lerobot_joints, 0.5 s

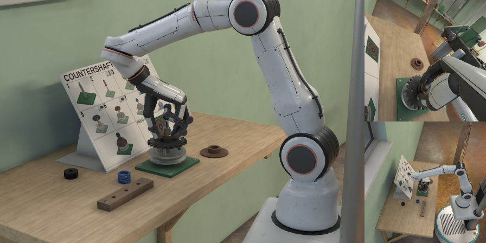R joints 9 18 95 -64 115 99, 502 -181 101, -1 1 -100, -78 -62 0, 33, tips 21 39 176, 34 92 178, 9 93 178, -15 61 79, -31 60 72. Torso joints 392. Base. Camera -124 1343 652, 34 -89 -30, -94 -35 -2
{"j1.pos": 8.8, "j2.pos": 18.1, "j3.pos": 94.9, "j4.pos": -64.3, "j5.pos": 115.4, "j6.pos": 98.8, "grip.pos": 24, "thumb_x.pos": 21.5, "thumb_y.pos": 38.8, "thumb_z.pos": 176.4, "index_x.pos": 33.6, "index_y.pos": 92.4, "index_z.pos": 178.2, "middle_x.pos": 9.2, "middle_y.pos": 93.2, "middle_z.pos": 178.1, "ring_x.pos": -14.7, "ring_y.pos": 61.0, "ring_z.pos": 79.2, "little_x.pos": -31.3, "little_y.pos": 59.7, "little_z.pos": 71.9, "t1.pos": 392.1, "forward.pos": 0.0, "left.pos": 0.0, "turn_left.pos": 0.0}

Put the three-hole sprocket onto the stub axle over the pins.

{"j1.pos": 7.8, "j2.pos": 16.5, "j3.pos": 98.9, "j4.pos": -63.4, "j5.pos": 108.6, "j6.pos": 98.3, "grip.pos": 13, "thumb_x.pos": 25.4, "thumb_y.pos": 76.0, "thumb_z.pos": 163.4, "index_x.pos": 30.6, "index_y.pos": 72.4, "index_z.pos": 171.9, "middle_x.pos": 7.8, "middle_y.pos": 74.0, "middle_z.pos": 170.5, "ring_x.pos": -15.0, "ring_y.pos": 61.5, "ring_z.pos": 78.8, "little_x.pos": -30.6, "little_y.pos": 59.6, "little_z.pos": 71.8, "t1.pos": 392.1, "forward.pos": 0.0, "left.pos": 0.1, "turn_left.pos": 0.0}
